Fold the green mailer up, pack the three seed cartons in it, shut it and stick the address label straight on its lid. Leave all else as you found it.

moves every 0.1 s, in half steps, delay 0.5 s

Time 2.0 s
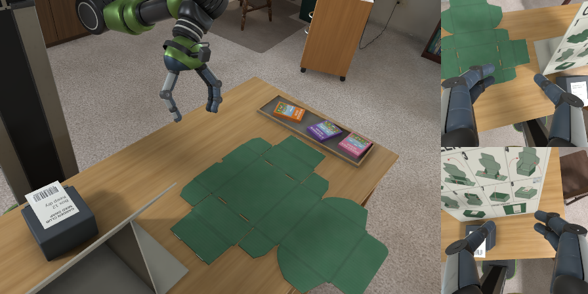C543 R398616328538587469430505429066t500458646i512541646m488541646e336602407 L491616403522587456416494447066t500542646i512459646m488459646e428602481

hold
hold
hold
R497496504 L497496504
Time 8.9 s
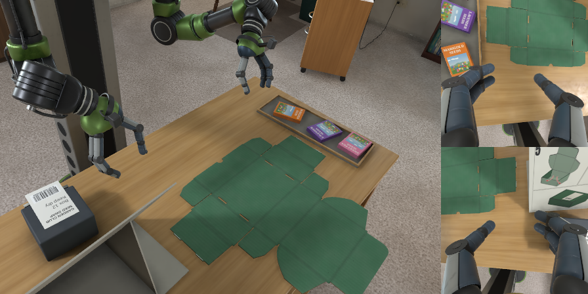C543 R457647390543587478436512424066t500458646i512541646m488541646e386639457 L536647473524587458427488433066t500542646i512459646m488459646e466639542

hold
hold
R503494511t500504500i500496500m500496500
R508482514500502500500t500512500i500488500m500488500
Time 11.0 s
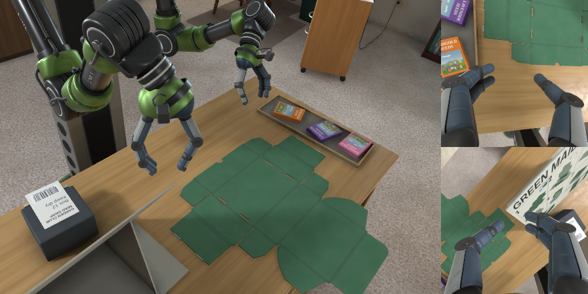C543 R484613357497594467400495497035t500473645i512525646m488525646e428620417 L536655473524587458427488433066t500542646i512459646m488459646e466648542

R490494446516564546500
R494490462512546536500
hold
hold
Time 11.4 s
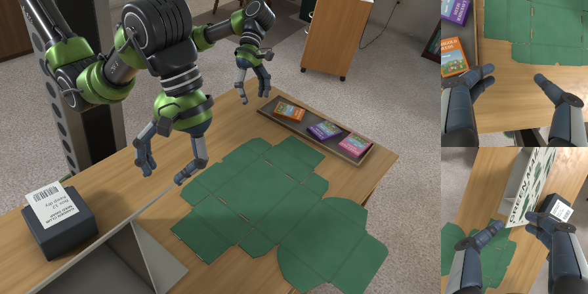C543 R482612350473594478407480531035t500473646i512525646m488525646e434613414 L536655473524587458427488433066t500542646i512459646m488459646e466648542

R494498500500504503500 L497498503
hold
hold
hold
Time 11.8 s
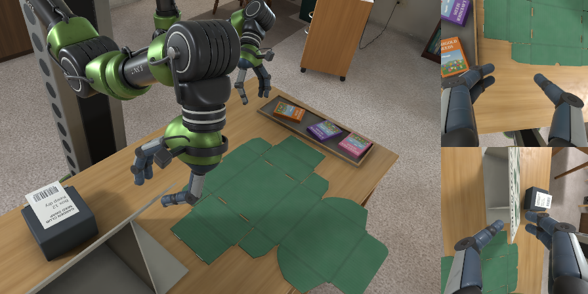C543 R480612342447584502431455558035t500473646i512525646m488525646e442593406 L536655473524587458427488433066t500542646i512459646m488459646e466648542

hold
hold
R490512504
R483524508
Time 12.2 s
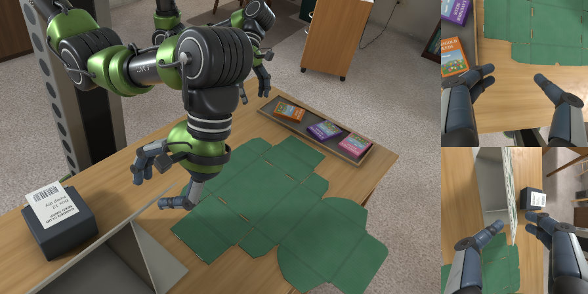C543 R479611341445583504434454559035t500473646i512525646m488525646e443592405 L536655473524587458427488433066t500542646i512459646m488459646e466648542

R479536509499498499500
R477540511
R477542513
R478542515
R480540516
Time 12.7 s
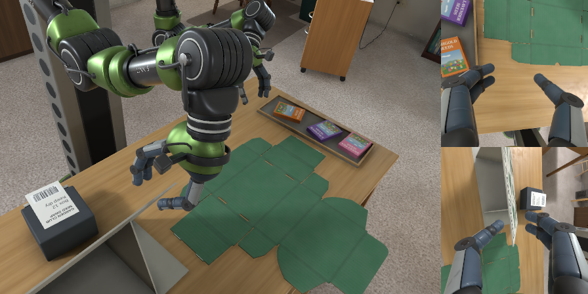C543 R479613342445583504434454559035t500473646i512525646m488525646e442594406 L536655473524587458427488433066t500542646i512459646m488459646e466648542

R483538516
R487528512
hold
hold
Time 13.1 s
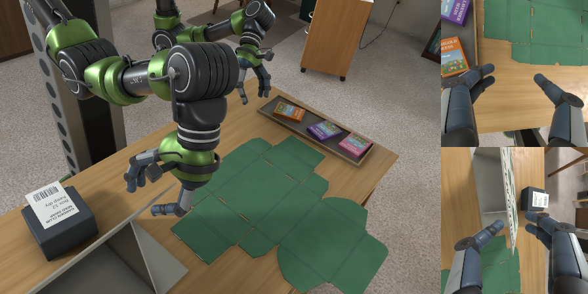C543 R475619343445584503434454559035t500473646i512525646m488525646e439601408 L536655473524587458427488433066t500542646i512459646m488459646e466648542

hold
hold
Rt500504500i500496500m500496500
Rt500505500
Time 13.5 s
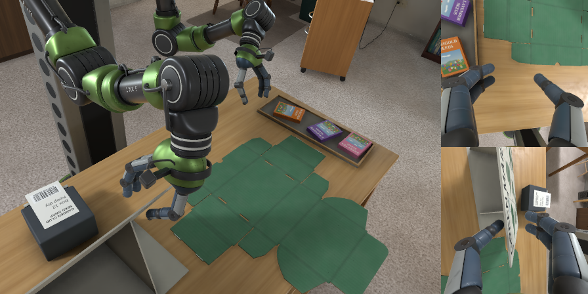C543 R473624345445584503434454559035t500473646i512525646m488525646e437606410 L536655473524587458427488433066t500542646i512459646m488459646e466648542

Rt500505500i500496500m500496500
Rt500505500i500496500m500496500
Rt500505500i500496500m500496500
Rt500505500i500496500m500496500
Rt500505500i500496500m500496500
Rt500499500i500496500m500496500
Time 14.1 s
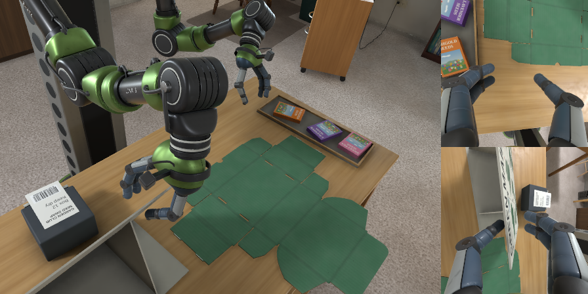C543 R473624345445583503434454559028t500477646i512523646m488523646e437606410 L536655473524587458427488433066t500542646i512459646m488459646e466648542

Rt500499499i500496500m500496500
Ri500496500m500496500
Rt500499500i500496500m500496500
Ri500496500m500496500
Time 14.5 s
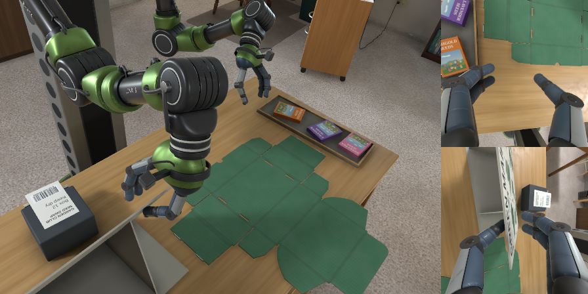C543 R473624345445583503434454559020t500481646i512519646m488519646e437606410 L536655473524587458427488433066t500542646i512459646m488459646e466648542

R499500501i500496500m500496500
Ri500496500m500496500
Ri500496500m500496500
Ri500495500m500495500
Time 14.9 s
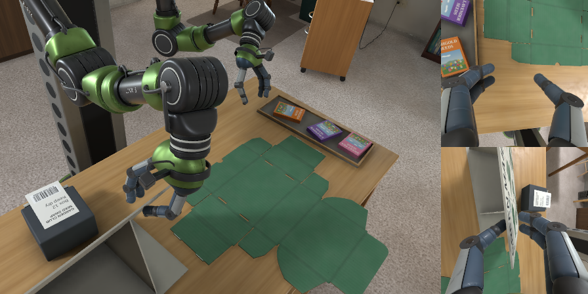C543 R473624345445583503434454559015t500482645i512513646m488513646e437606410 L536655473524587458427488433066t500542646i512459646m488459646e466648542

Ri500495500m500495500
Rt500504499i500498499m500498499
Rt500512496i500494497m500494497
Rt500505500i500499500m500499500
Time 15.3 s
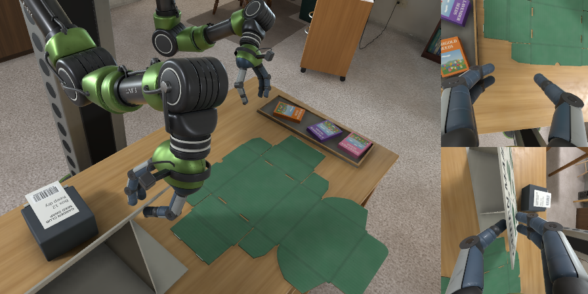C543 R473624345445583503434454559011t500481646i512509646m488509646e437606410 L536655473524587458427488433066t500542646i512459646m488459646e466648542

Rt500501500
Rt500506497i500495497m500494497
Rt500515492i500488493m500487493
Rt500519490i500485492m500485492
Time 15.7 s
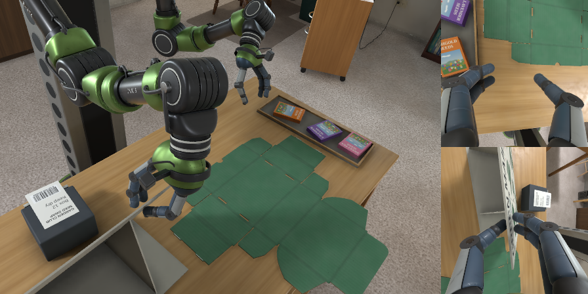C543 R473624345445583503434454559005t500482645i512505646m488505646e437606410 L536655473524587458427488433066t500542646i512459646m488459646e466648542

Ri500487494
Rm500486493
hold
Ri500487493
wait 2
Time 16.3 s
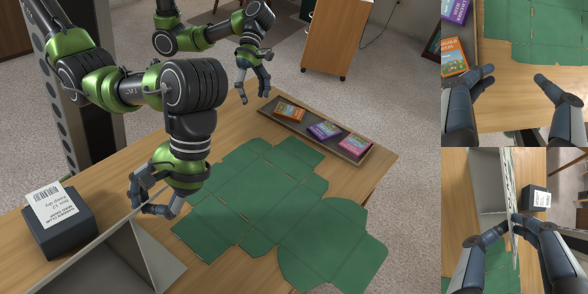C543 R473625345445583503434454559000t500488643i512502645m488503645e437606410 L536655473524587458427488433066t500542646i512459646m488459646e466648542

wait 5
R493496496
R485496487
R475496477
R466498466
R456498453
R448500445
R441498435
R434498430
R434498430
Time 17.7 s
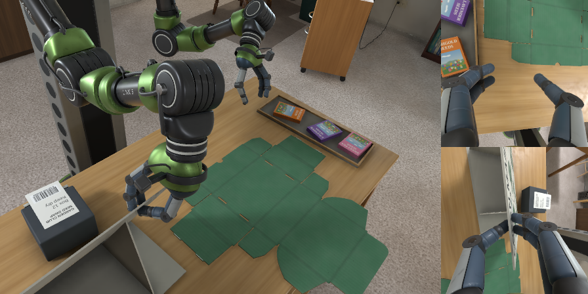C543 R472624343445583503434454559000t500488643i512502645m488502645e436606409 L536655473524587458427488433066t500542646i512459646m488459646e466648542

R437498433
R445496439
R452498449
R462498459
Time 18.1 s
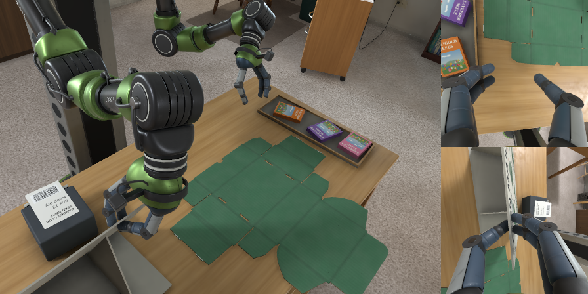C543 R463624333445583503434454559000t500488643i512502645m488502645e432604403 L536655473524587458427488433066t500542646i512459646m488459646e466648542

R470496471
R481496482
hold
hold
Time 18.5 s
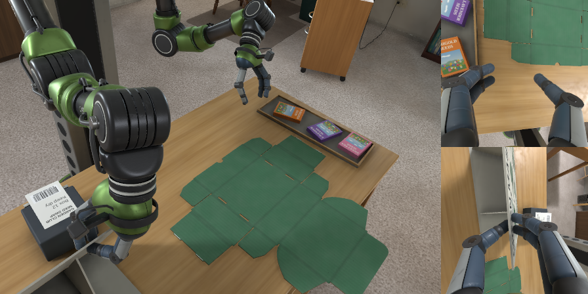C543 R455625324445583503434454559000t500488643i512502645m488502645e428602399 L536655473524587458427488433066t500542646i512459646m488459646e466648542

hold
hold
Rt500513494i500489495m500490495
Rt500504498i500496498m500496498
